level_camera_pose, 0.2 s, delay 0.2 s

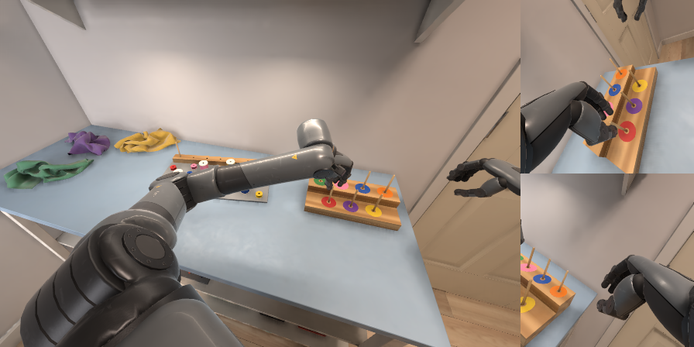R 525 369 396, -18 87 47, 7 -46 88, 23, tips 17 27 123, 25 66 125, 6 66 125, -14 67 121. L 229 429 464, 4 100 4, -85 5 -52, 20, tips 17 -28 123, 25 -65 125, 6 -65 125, -13 -40 67. Base. Head 41 40. Camera 548, 0 64 77, 100 0 0
R631592349482587547507454588023t500500500i500500500m500500500r500500500 L557607366504600504415505448020t500500500i500500500m500500500r500500500 B500500500 E500500

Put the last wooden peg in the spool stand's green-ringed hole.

Rr499500500 L540598374503600503421505439021
